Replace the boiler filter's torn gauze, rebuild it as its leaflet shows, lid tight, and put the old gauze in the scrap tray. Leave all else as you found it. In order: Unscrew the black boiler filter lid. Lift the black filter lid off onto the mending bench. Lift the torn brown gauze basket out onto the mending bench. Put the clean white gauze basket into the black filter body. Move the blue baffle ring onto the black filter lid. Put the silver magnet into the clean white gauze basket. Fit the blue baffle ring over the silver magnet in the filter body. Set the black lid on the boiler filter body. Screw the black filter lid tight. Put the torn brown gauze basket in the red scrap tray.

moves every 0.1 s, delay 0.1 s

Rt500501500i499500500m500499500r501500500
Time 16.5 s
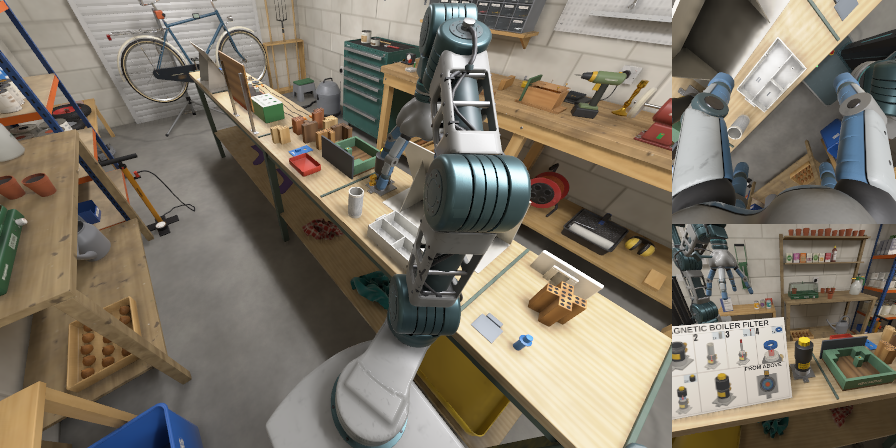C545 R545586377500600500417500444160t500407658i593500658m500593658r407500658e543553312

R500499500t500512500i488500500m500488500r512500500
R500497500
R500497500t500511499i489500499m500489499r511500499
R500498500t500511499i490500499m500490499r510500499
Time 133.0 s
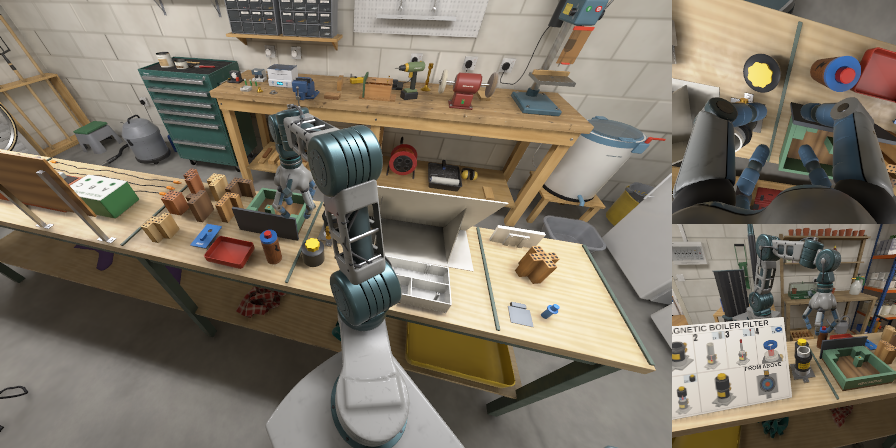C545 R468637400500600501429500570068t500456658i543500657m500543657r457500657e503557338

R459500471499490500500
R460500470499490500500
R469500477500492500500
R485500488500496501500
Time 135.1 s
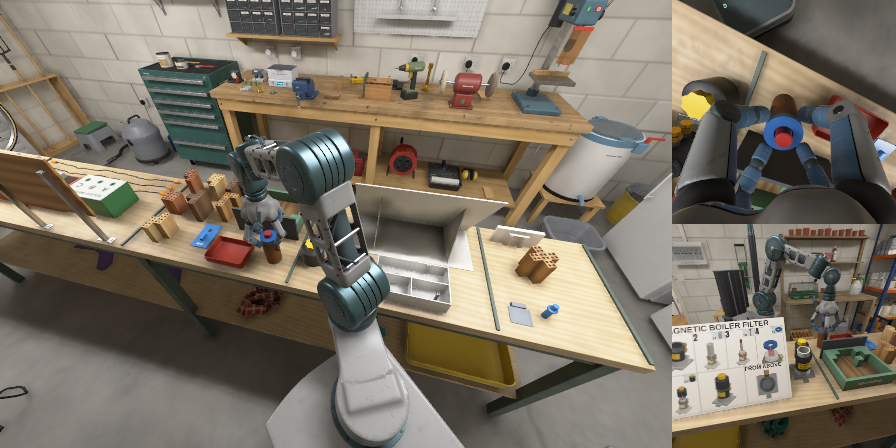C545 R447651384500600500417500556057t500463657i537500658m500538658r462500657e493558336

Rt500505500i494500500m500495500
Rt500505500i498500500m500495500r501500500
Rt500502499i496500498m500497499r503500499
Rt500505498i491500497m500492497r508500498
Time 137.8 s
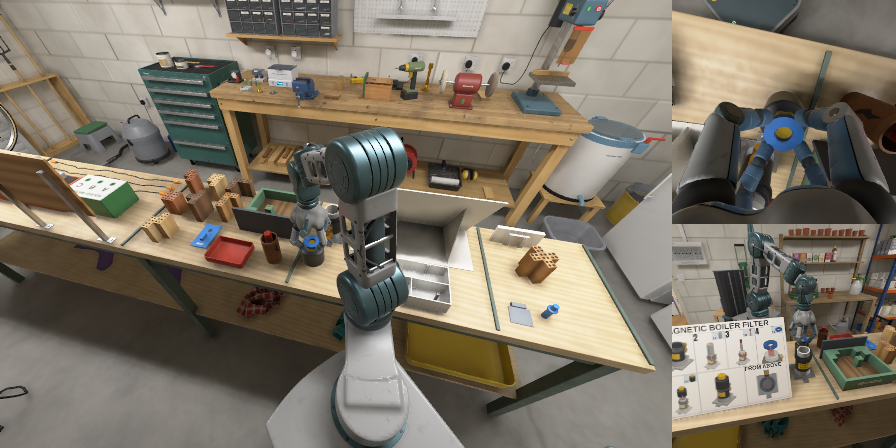C545 R481658385500600500434500575047t500467657i532500657m500533657r466500657e511555332

Rt500497500i503500500m500503500r497500500
Rt500495500i505500500m500505500r495500500
Rt500491500i510500500m500509500r491500500
Rt500493500i508500500m500507500r494500500
Ri505500500m500504500
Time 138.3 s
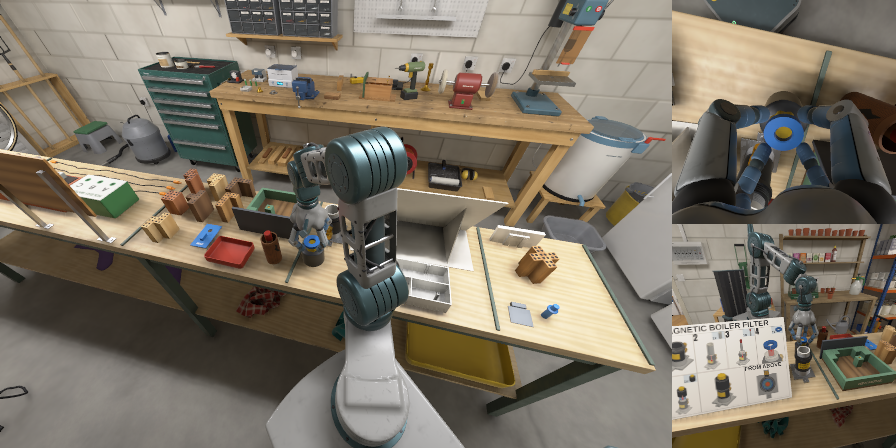C545 R481658385500600500434500575062t500460657i540500658m500540658r459500657e511555332

R500497500
R500479500
R499460500
R496450499
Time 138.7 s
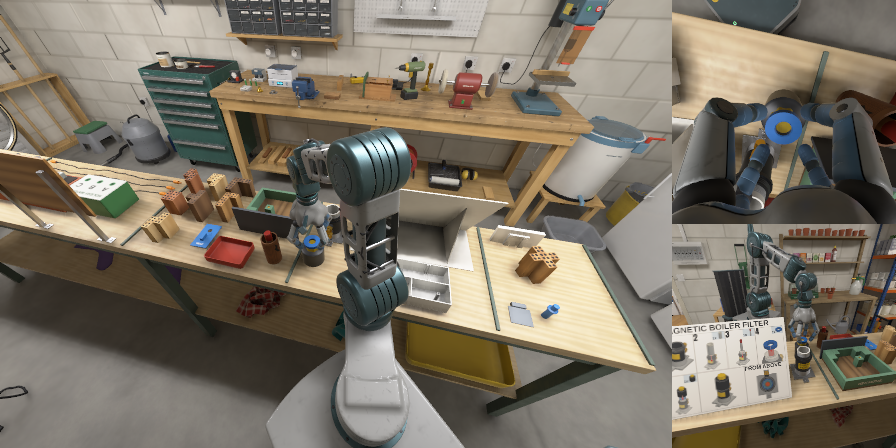C545 R481652385500600501434500575066t500457657i543500658m500543658r458500657e512554330

R490453499500499500500
R474466500499495500500
R459481500499490500500
R450494499499488499500
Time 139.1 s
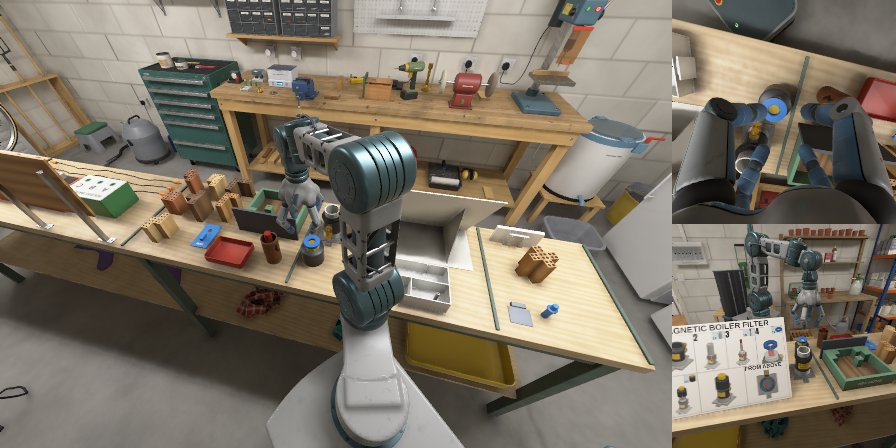C545 R473635385499600500430499572066t500457657i543500658m500543658r458500657e512553325

R448499499500488499500
R448500499500489500500
R451500499500490501500
R469500499500493501500
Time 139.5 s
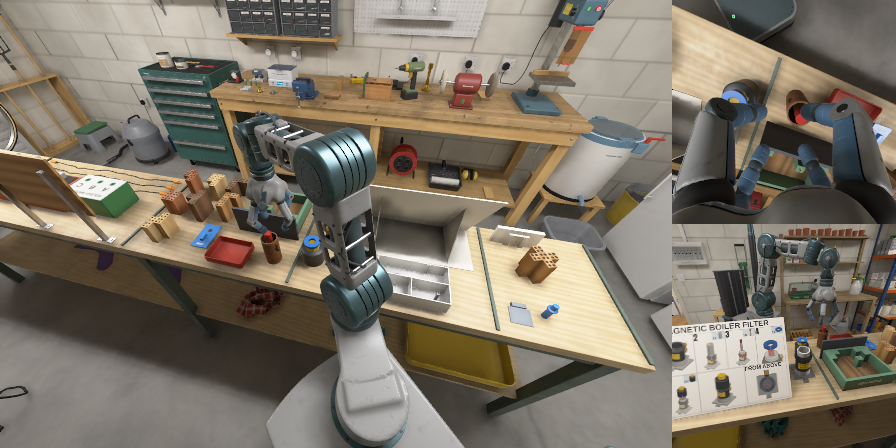C545 R452634384500600500419501559066t500457657i543500658m500543658r458500657e500555331

R489500500
hold
hold
hold
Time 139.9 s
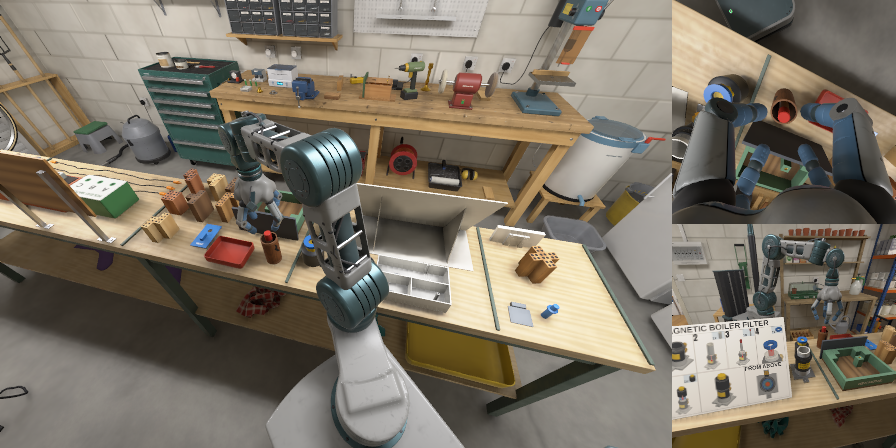C545 R447634384500600500417500555066t500457657i543500658m500543658r458500657e495556332

R500519500t500511500i487500500m500488500r511500500
R500536500
R500536500t500511500m500489500r511500500
R500525500t500503499i494500498m500495498r505500499
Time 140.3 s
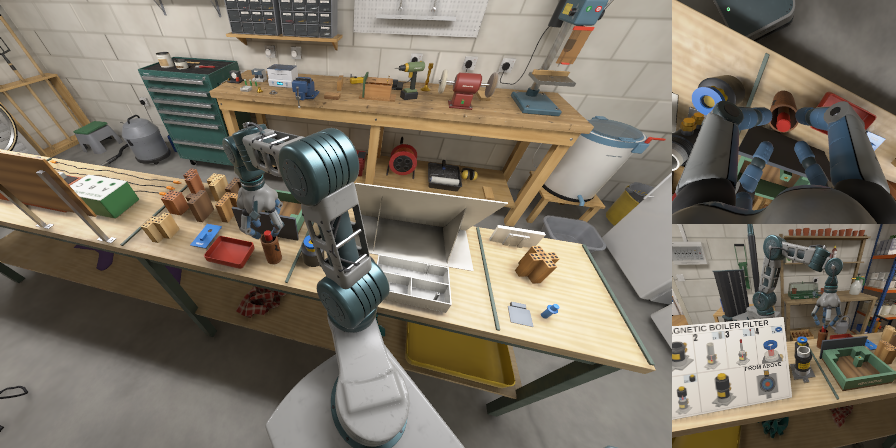C545 R447644384500600500417500555047t500467657i533500658m500533658r466500657e494557334

R501513500t500503500i498500500m500497500r503500500
Rt500502500i495500499m500496499r503500499
Rt500501501i500500501m500500501r501500501
Rt500502499i496500499m500496499r504500499
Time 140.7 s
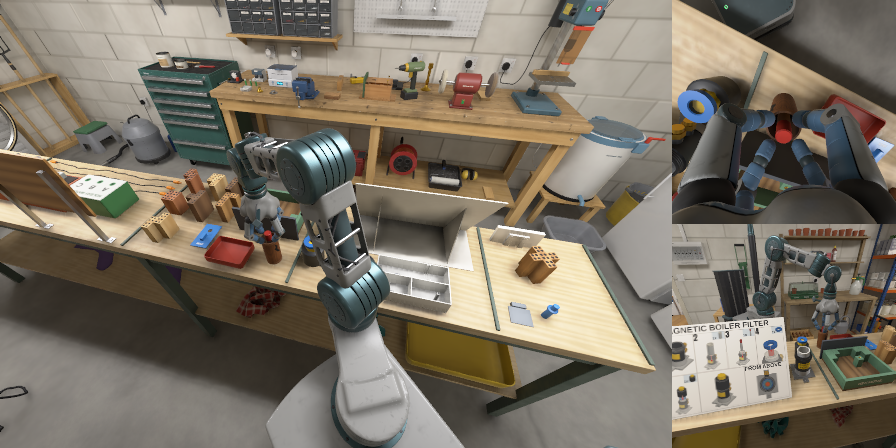C545 R447649384500600500417500555039t500471657i528500657m500528657r471500657e493557335

Rt500499500i502500500m500501500r500500501
Rt500505500i495500500m500496500r504500500
Rt500503501i496500501m500497501
Rt500504500r504500500
Rt500505500i495500500m500496500r504500500
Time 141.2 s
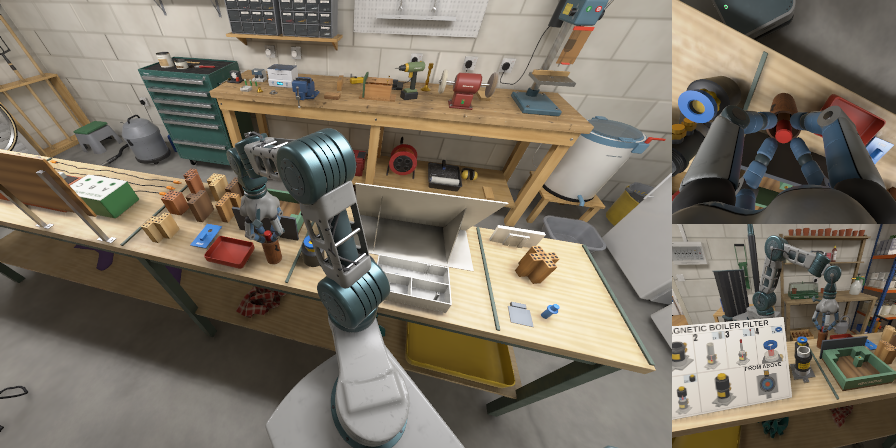C545 R447649385500600500417500555032t500474658i524500658m500525657r474500657e493557335

Rt500505500i494500500m500495500r504500500
Rt500505500i494500500m500495500r504500500
Rt500505500i495500500m500495500r504500500
Rt500505500i494500500m500495500r504500500
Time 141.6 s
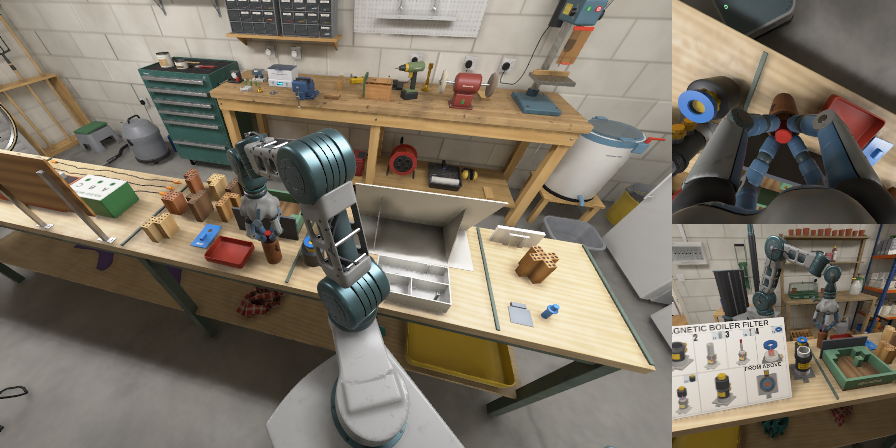C545 R447649385500600500417500555022t500480658i518500658m500521657r479500657e493557335

Rt500501500i499500499m500495500r499500500
Rt500507496i488500494m500490495r510500495
Rt500514492i478500487m500479488r521500488
Rt500520488i470500481m500471481r530500482
R500493500m500472482r528500483
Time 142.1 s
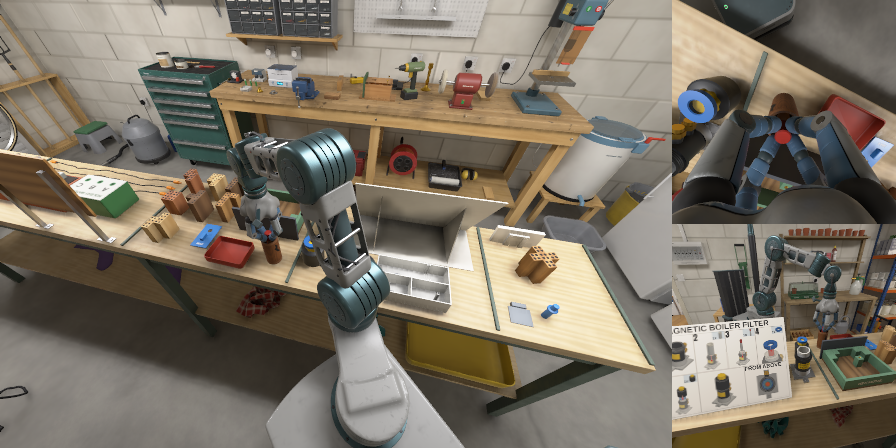C545 R447649384500600500417500555016t500482657i516500657m500518657r480500657e493557335

R500480500t500518490
R500464500
R500451499
R501444500
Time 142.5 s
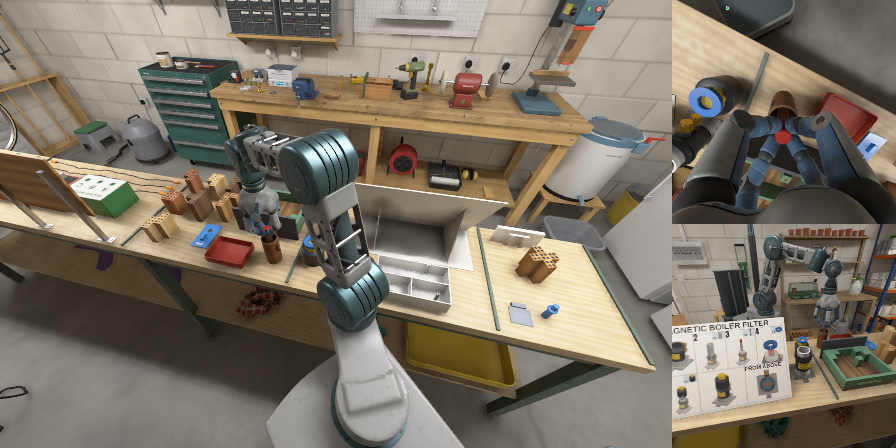C545 R447641385500600500417500555015t500483657i516500657m500517657r481500656e494557333

R503442502
R514453508500503499500
R531470518500508499500
R544486526500512500500
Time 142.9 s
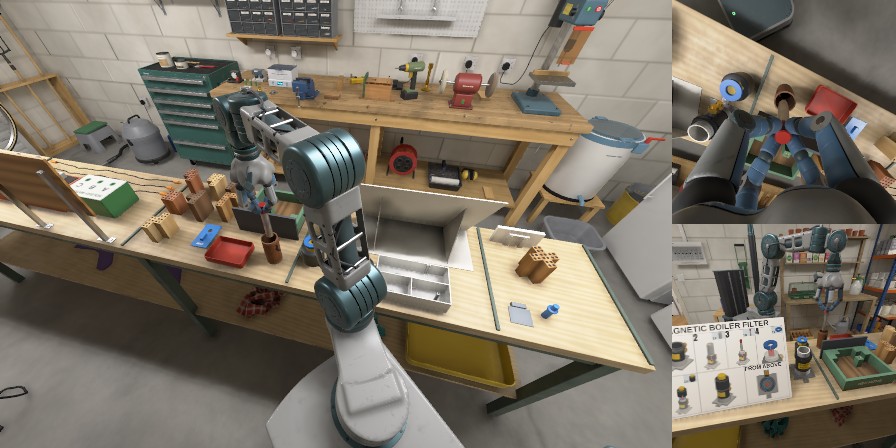C545 R449619386500600500417500556015t500483657i516500657m500517657r481500656e497555331

R549495530500513500500
R549499530500512500500e520502513
R549499529500512500500
R550499530500512500500
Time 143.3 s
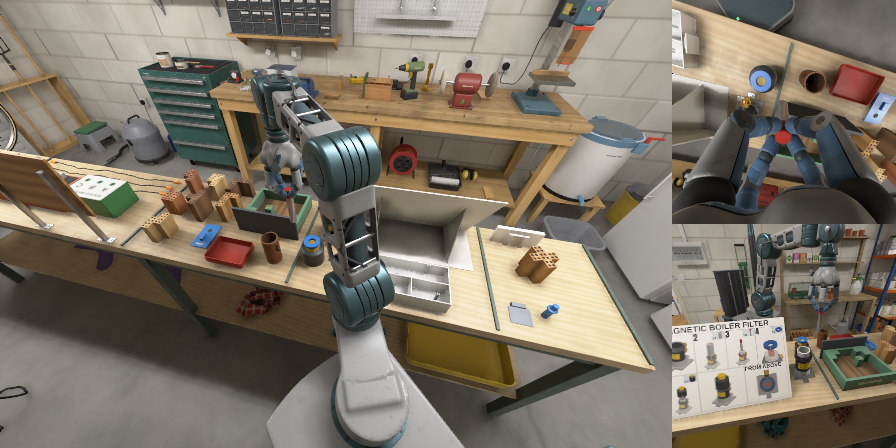C545 R468615397500600500429500570015t500483657i516500657m500517657r481500656e504556335

R550499529500512500500
R546502528500512500500
R543506526500511500500
R532508519500508500500
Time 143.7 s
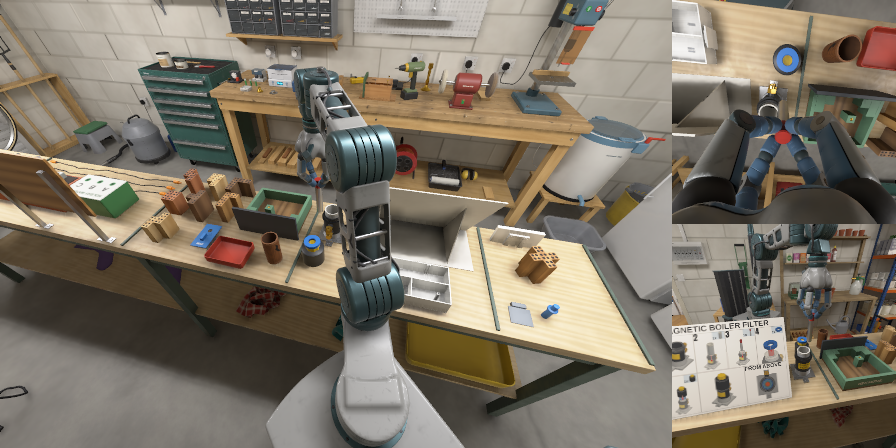C545 R489615410500600500442500581015t500483657i516500657m500517657r481500656e511557341

R516504509
R503500502501501500500
hold
hold
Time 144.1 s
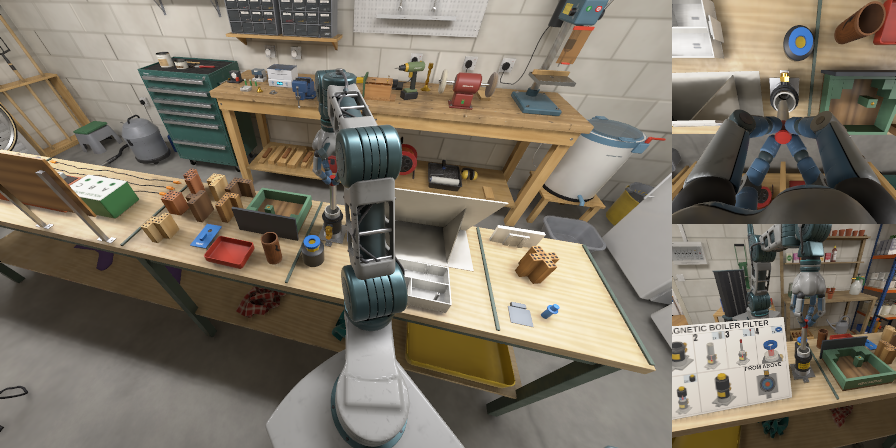C545 R498618415500600500448500585015t500483657i516500657m500517657r481500656e514559345

R499521500
R499543500
R499553500
R499549500
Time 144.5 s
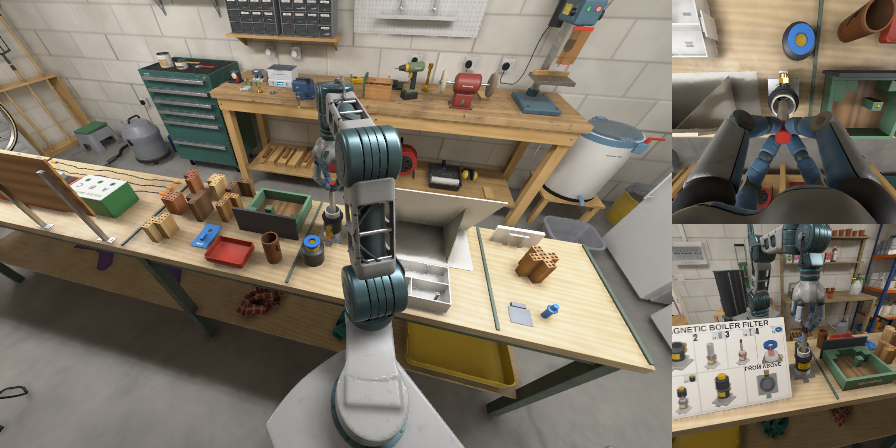C545 R497626415500600500448500585015t500483657i516500657m500517657r481500656e514559345

R500536499
R500521499t500517490m500472481r527500484
R501512499
R501509499
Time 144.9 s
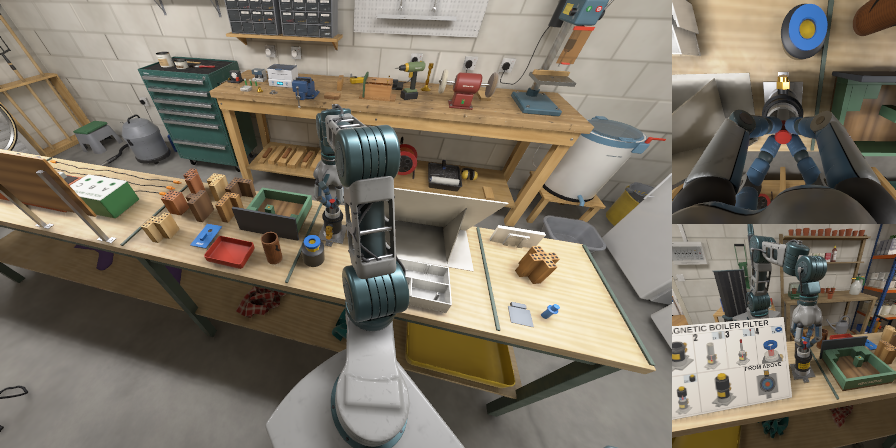C545 R497643415500600500448500585015t500483657i516500657m500517657r481500656e513560347

R501505500
hold
hold
R500500500t500513493i478500487m500478487r521500489
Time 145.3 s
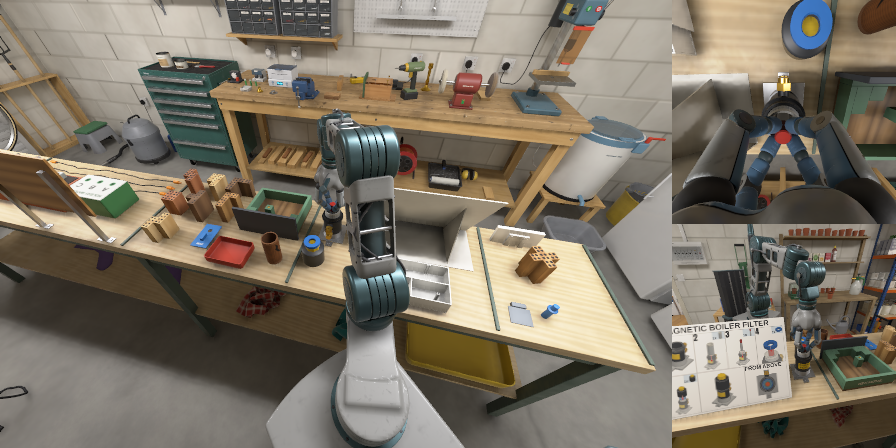C545 R497645415500600500448500585015t500483656i516500657m500517657r481500656e513560347

Rt500505498i492500496m500492496r507500497
Rt500499500i501500500m500501500r499500500
Rt500497500i503500500m500503500r497500500
Rt500495500i505500500m500505500r495500500
Rt500482500i520500499m500518499r482500500
Rt500477500i526500499m500524500r477500500
Rt500482500i521500500m500519500r483500500
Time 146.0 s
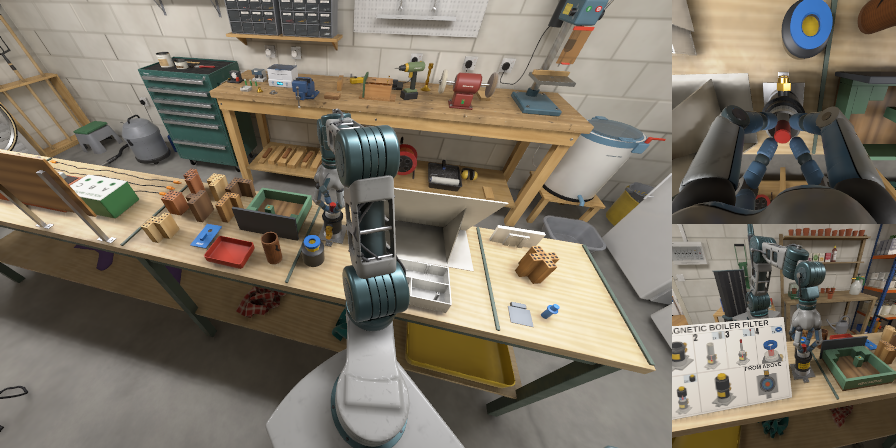C545 R497645415500600500448500585040t500470657i528500657m500529657r470500657e513560347

Ri511500500
hold
R500496500
R499476500
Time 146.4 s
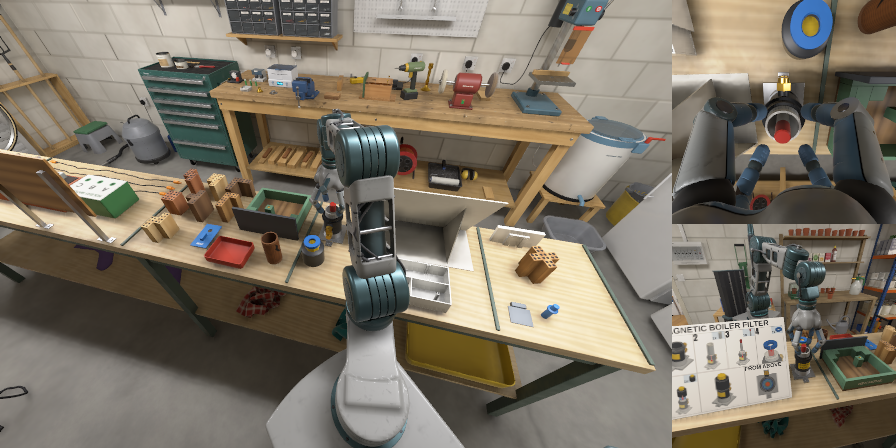C545 R497645415500600500448500585068t500457657i543500657m500543657r457500657e513560347

R496458498
R483464489500498500500
R470482478500496500500
R468494463500495500500e497491473
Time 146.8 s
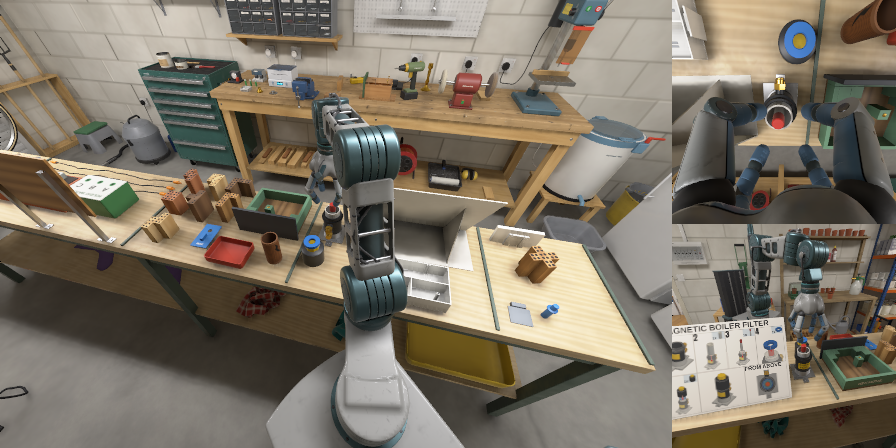C545 R493632412500600501447499584068t500457657i544500657m500544657r457500657e512558344

R477499450500496500500
R484502445499497500500
R485509449499498500500
R488527466499498500500
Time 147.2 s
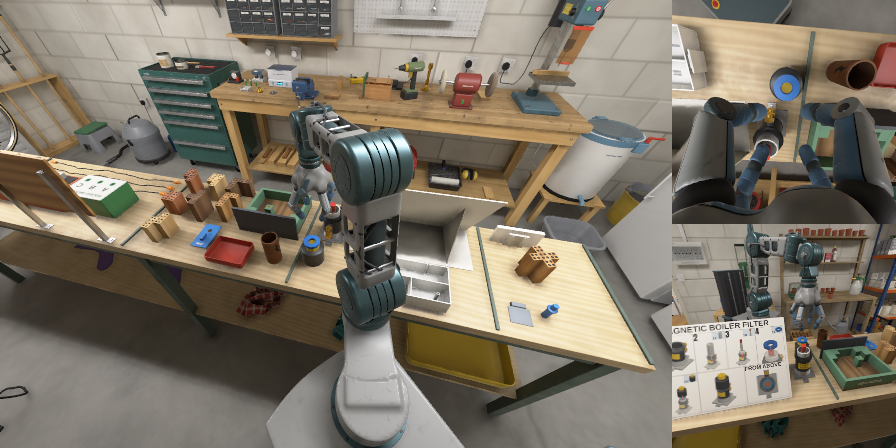C545 R483632392500600501442499581068t500457657i544500657m500544657r457500657e513554330

R494541482
R499532494
hold
R500501500
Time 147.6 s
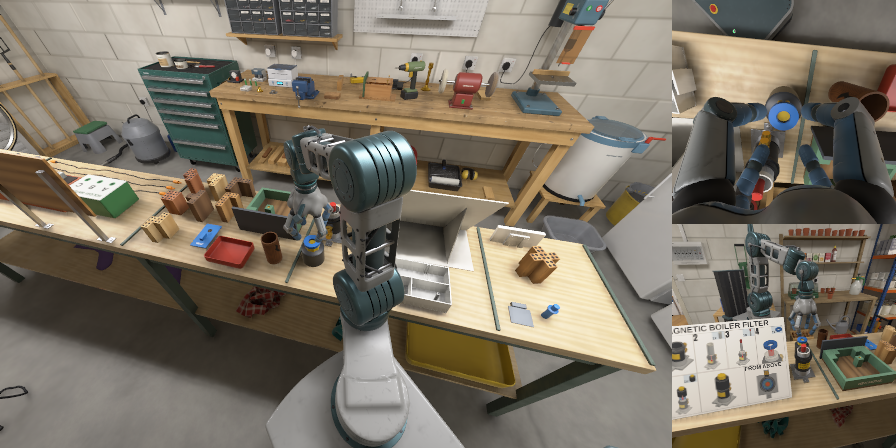C545 R481645385500600500441500581068t500457657i544500657m500544657r457500657e513553325

hold
hold
hold
R500517500
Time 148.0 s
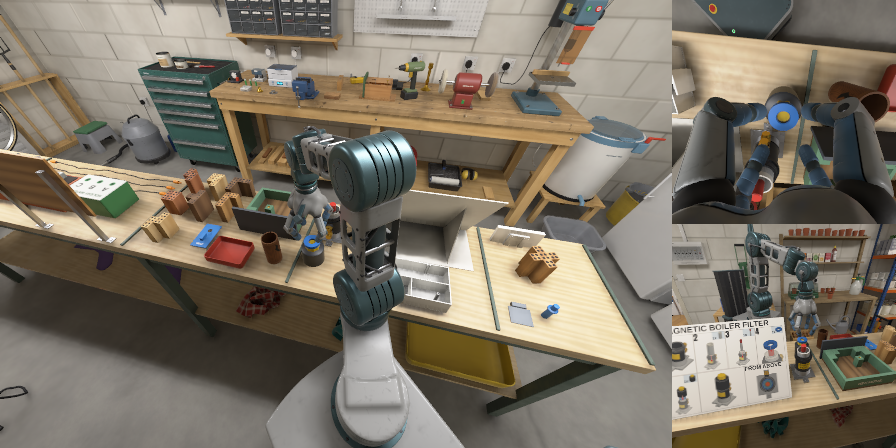C545 R481645385500600500441500581068t500457657i544500657m500544657r457500657e513553326

R500533500
R500534500
R500523500
R501512499
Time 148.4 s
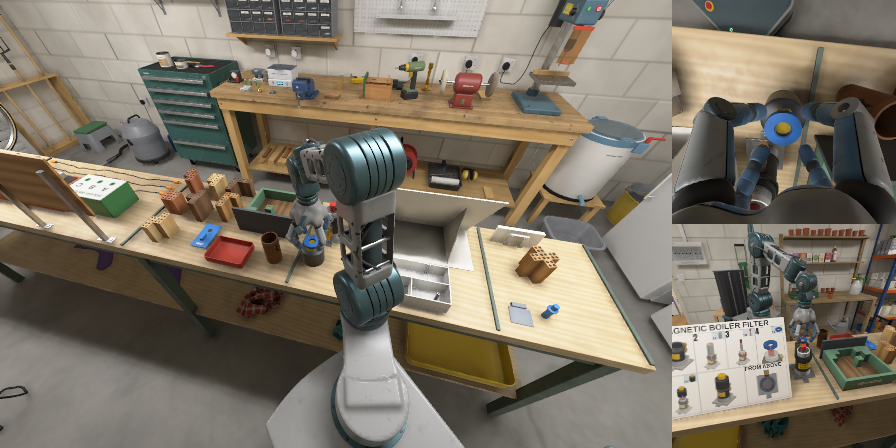C545 R481656385500600500441500581068t500457657i544500657m500544657r457500657e511554330

hold
R500500500
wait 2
Rt500504500i495500500m500495500r504500500
hold
Rt500504500r504500500
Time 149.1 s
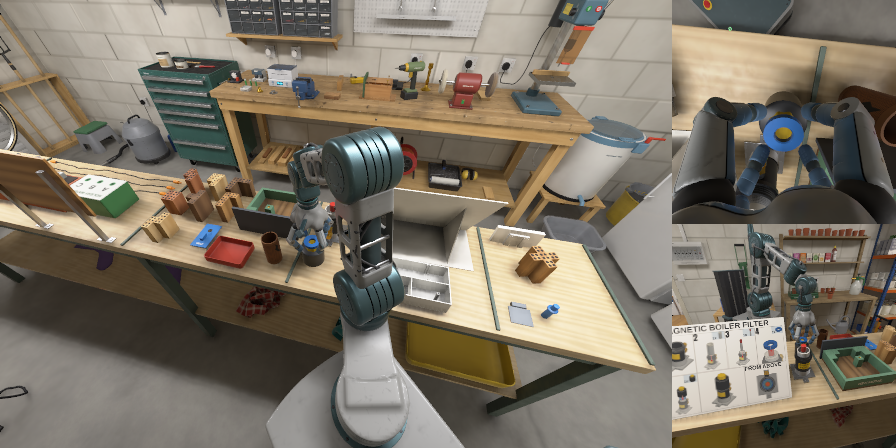C545 R481658385500600500441500581066t500457657i543500657m500543657r457500657e510554331

Rt500504500i495500500m500495500r504500500
Rt500504500i496500500m500495500r504500500
Rt500504500i496500500r504500500
Rt500504500i496500500m500495500r504500500
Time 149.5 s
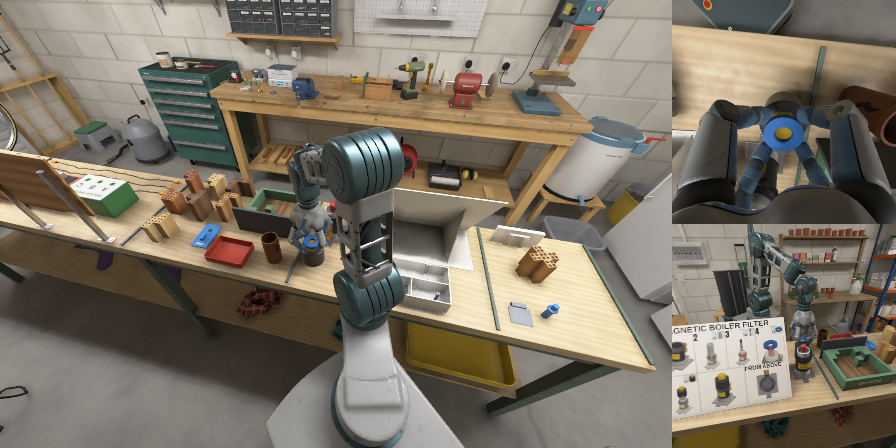C545 R481658385500600500441500581053t500464657i536500657m500536657r463500657e510554331

Rt500504500i496500500m500495500r504500500
Rt500501500i496500500m500501500r504500500
Ri499500500m500498500r501500500
Rt500503499i494500498m500493498r506500498
Rt500507498i490500496m500487496r510500496
R500494500t500508497i488500495m500487495r512500495
R500483500r511500496
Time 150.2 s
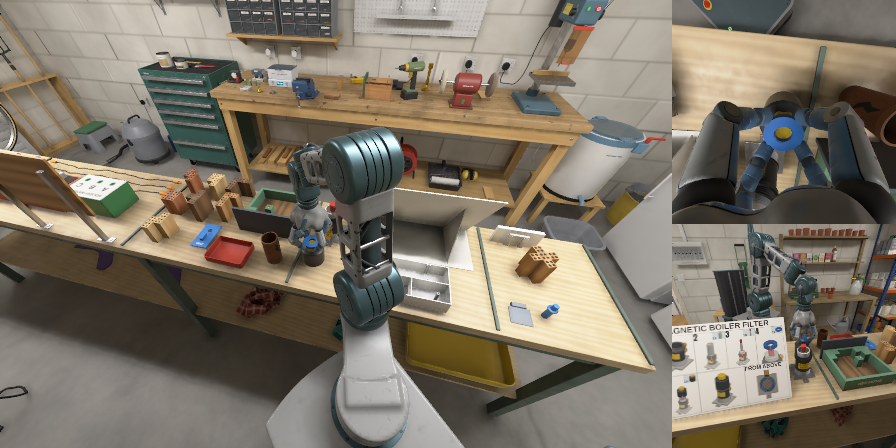C545 R481658385500600500441500581048t500466657i533500657m500533658r466500657e510554331

R500469501i489500496
R501457503
R504457513500501500500
R509466529500502500500
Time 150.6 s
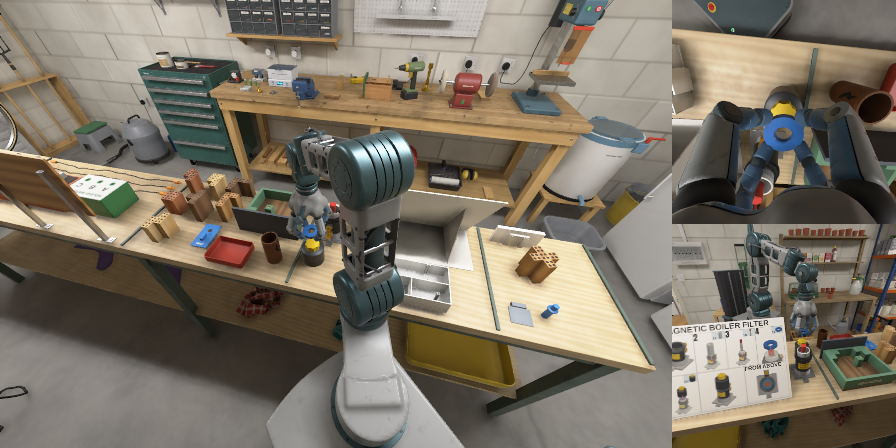C545 R481644386500600501441499581047t500467657i532500657m500533657r467500657e513553326

R513478542499502500500
R516486548499502500500
R517490550500503499500
R517491550
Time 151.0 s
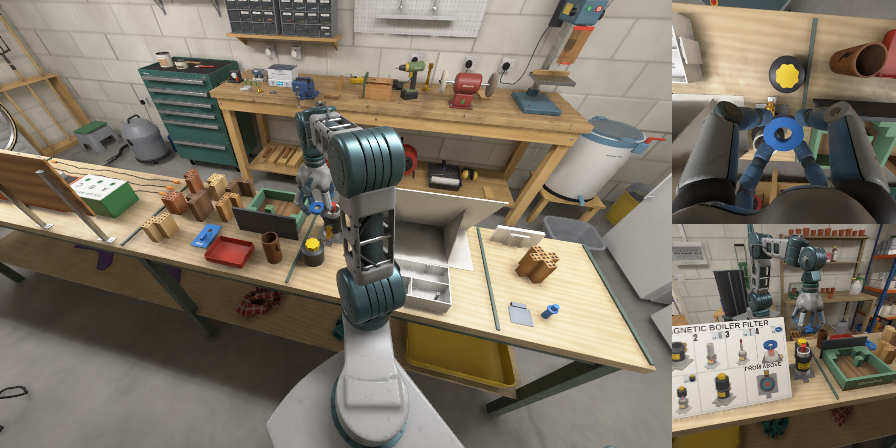C545 R487634403500600500444500583047t500467657i532500657m500533657r467500657e512555335

R520499538501503500500
R526513516501504500500
R523517501501503500500
R511510497
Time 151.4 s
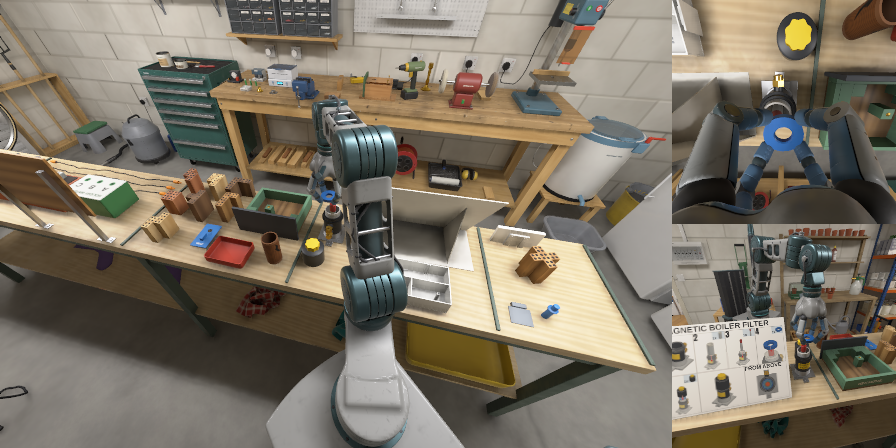C545 R496636415500600500448500585047t500467657i532500657m500533657r467500657e512559346

hold
hold
hold
R500506500
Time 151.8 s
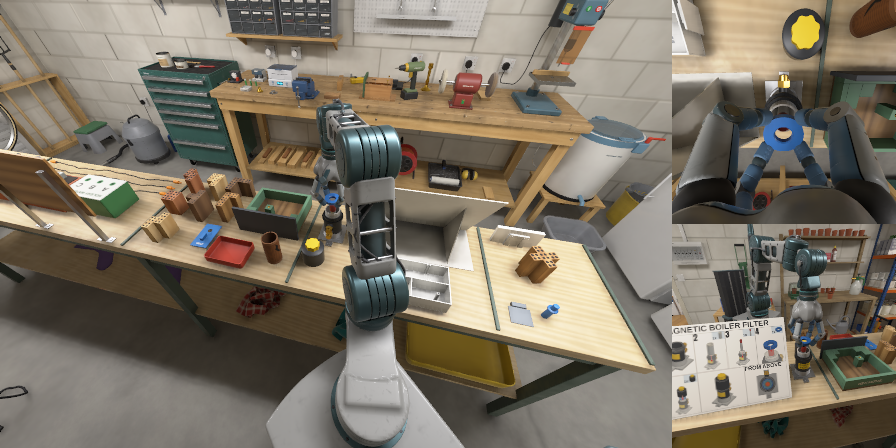C545 R497638415500600500448500585047t500467657i532500657m500533657r467500657e514559346

R500512500
R500515500
R500514500
R500515500
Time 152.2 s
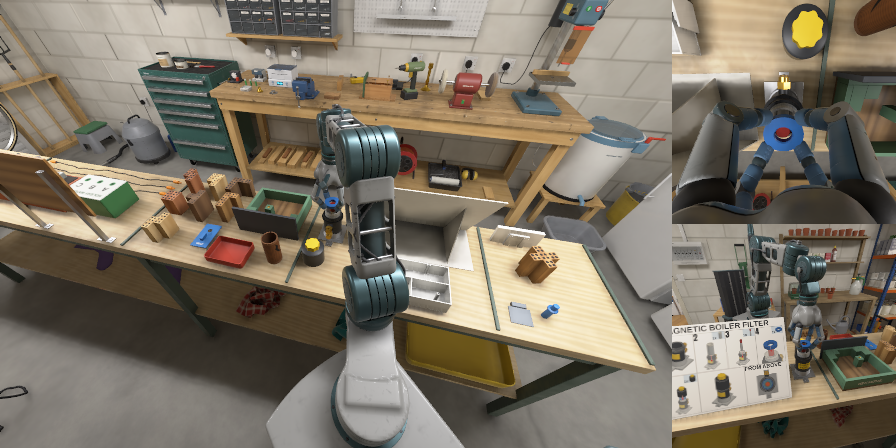C545 R497643415500600500448500585047t500467657i532500657m500533657r467500657e513560347

R500515500
R500510500
hold
hold
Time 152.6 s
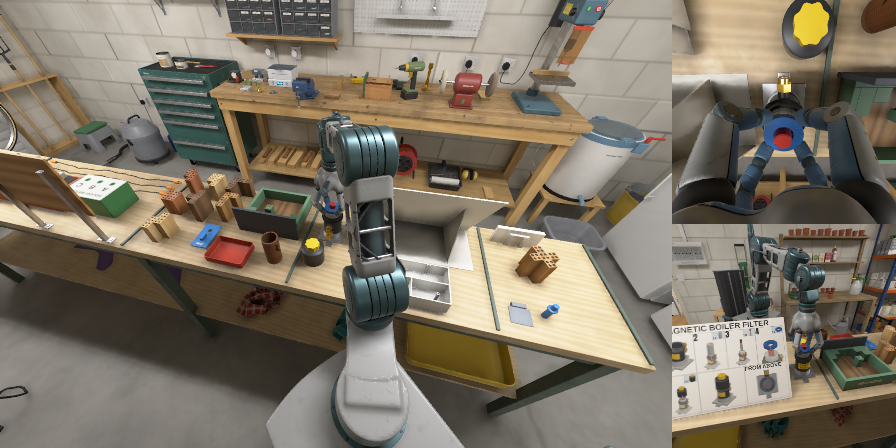C545 R497648415500600500448500585047t500467657i532500657m500533657r467500657e513560348

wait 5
Rt500505498i491500497m500490496r509500497
Rt500502500i497500499m500496499r503500499
Rt500499500i501500500m500501500r499500500
Rt500497500i503500500m500503500r497500500
Rt500495500i505500500m500505500r495500500
Rt500492500i508500500m500509500r492500500
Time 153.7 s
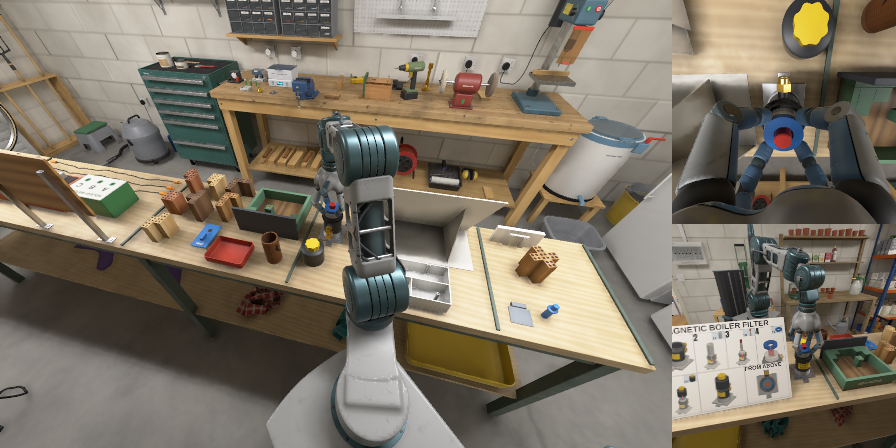C545 R497647415500600500448500585050t500465657i534500657m500534657r465500657e513560348

Rt500494500m500507500r494500500
hold
R500498500
R500480500
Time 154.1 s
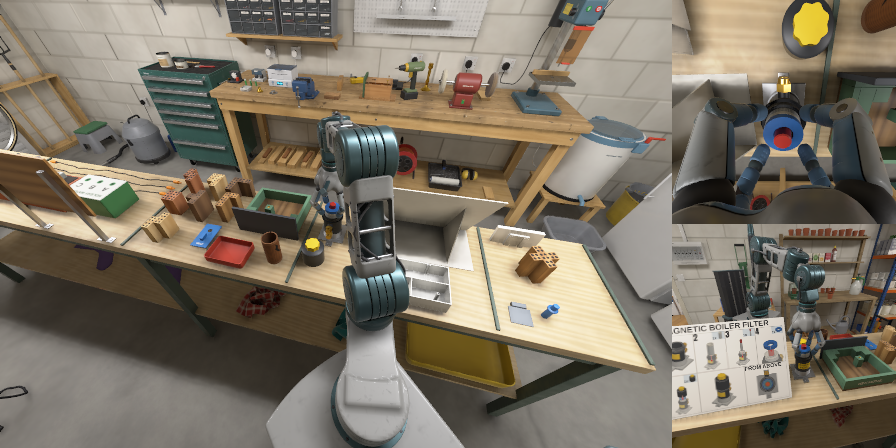C545 R497647415500600500448500585065t500458657i541500657m500542657r458500657e513560348

R499461500
R495463499500494500500
R490479499500488500500
R487492500499483500500
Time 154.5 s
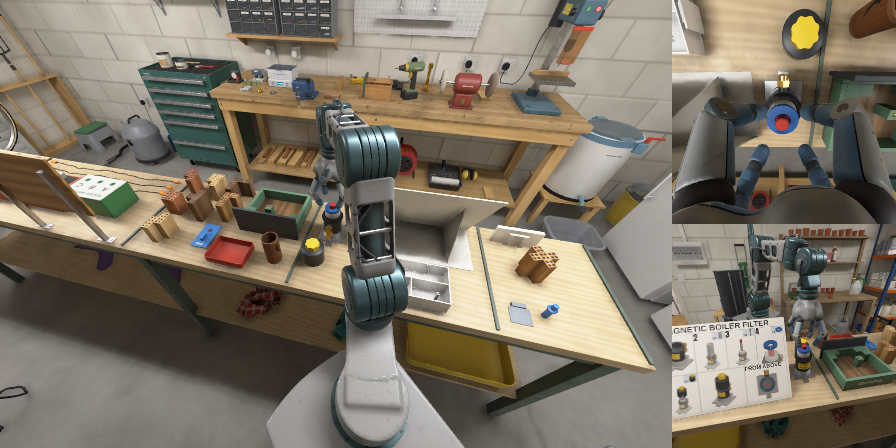C545 R497636415500600501445499584066t500458657i542500657m500543657r457500657e513559345

R487498498499482500500
R488500496500481500500
R490500493500481500500
R492499490500481500500
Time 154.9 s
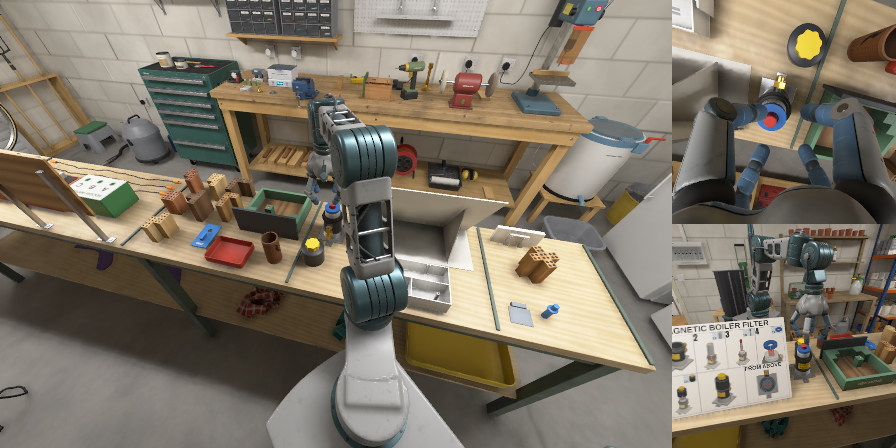C545 R491634414500600500426500567066t500458657i542500657m500543657r457500657e512559345

R494500487500482500500
R495500485500482500500
R496500485500481500500
R496500486500481500500e507497491
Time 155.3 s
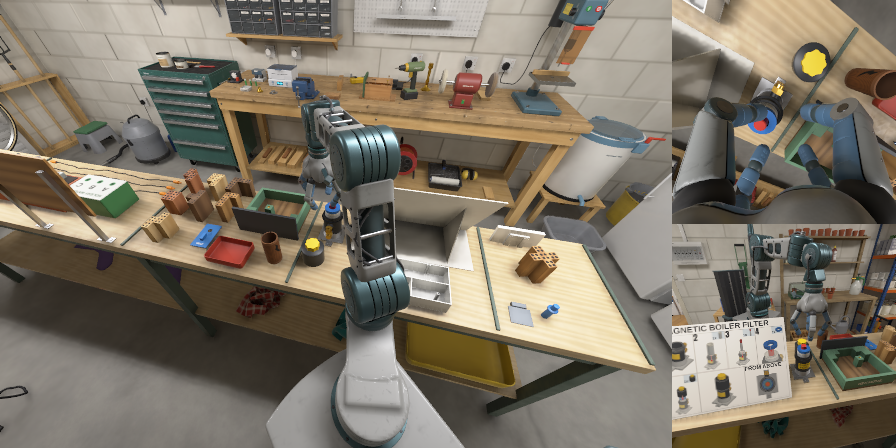C545 R488634409500600500411500545066t500458657i542500657m500543657r457500657e512558341

R495500485500482500500
R496500485500482500500
R495500485500481500500
R495500486499481500500
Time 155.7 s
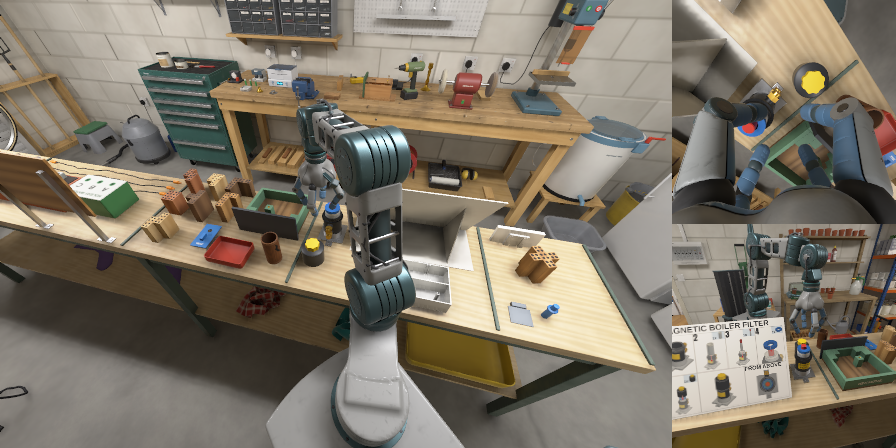C545 R487634403500600501402500519066t500458657i542500657m500543657r457500657e514556337

R495500485499481500500
R495500485500482500500
R495500485500482500500
R496499485500482500500
